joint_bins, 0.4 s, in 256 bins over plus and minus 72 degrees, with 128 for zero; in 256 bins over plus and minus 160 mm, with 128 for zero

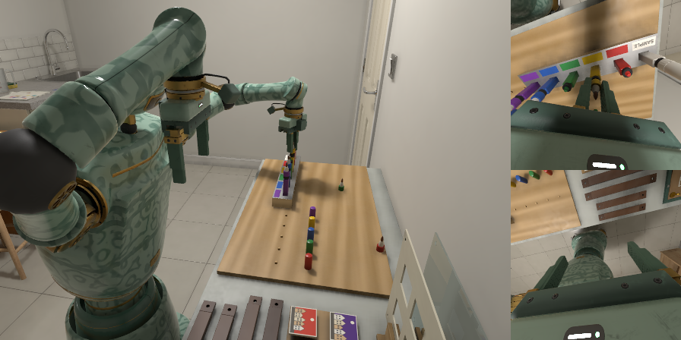R joints 158 39 -88 106 -95 140 -158, 378 -164 341, 0 0 -100, 0 -100 0, 110. L joints 141 73 -111 97 143 -123 37, 508 443 137, 1 0 -100, 49 87 0, 18. Torso joints 160. Base. Camera 602 -685 590, -18 88 -43, 98 20 -1

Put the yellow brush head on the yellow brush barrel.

128 128 128 128 128 128 128 255 125 128 130 128 127 129 117 30 128 128 128 128
